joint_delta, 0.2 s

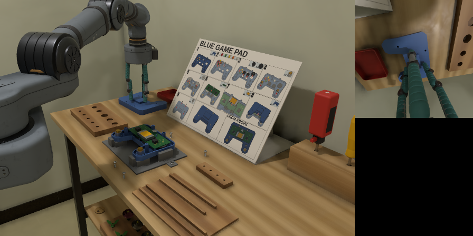R joints -33 -16 71 37 -25 86 71, 525 482 43, 0 1 -100, -72 -69 0, 54. Torso joints 696. Base. Camera 135 -668 486, 39 82 -41, 90 -43 0

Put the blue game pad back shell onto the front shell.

R504495504505505488506501 B500500500
